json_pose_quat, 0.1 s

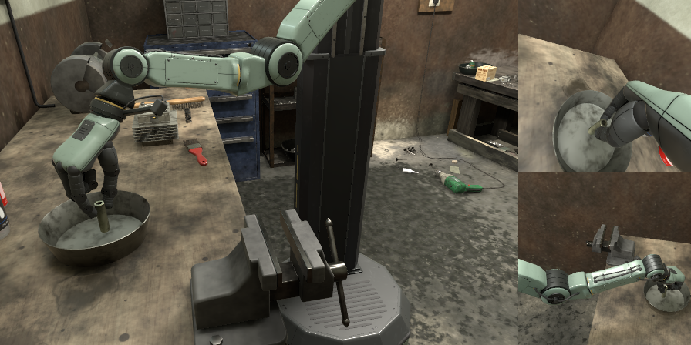R 411 -679 79, 0 1 -100, 66 -75 -1, 3, tips 20 41 149, 21 73 151, 8 53 81, -14 50 72. Camera 1102 -505 472, -87 17 -46, 20 98 -2
{"arm": {"position": [0.411, -0.679, 0.079], "rotation": [0.003, -0.936, -0.352, -0.001], "gripper": 0.003, "thumb": [0.020, 0.041, 0.149], "index": [0.021, 0.073, 0.151], "middle": [0.008, 0.053, 0.081], "ring": [-0.014, 0.050, 0.072]}}

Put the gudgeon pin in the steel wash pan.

{"arm": {"position": [0.411, -0.680, 0.067], "rotation": [0.001, -0.936, -0.352, -0.001], "gripper": 0.000, "thumb": [0.020, 0.046, 0.147], "index": [0.021, 0.069, 0.149], "middle": [0.008, 0.053, 0.082]}}
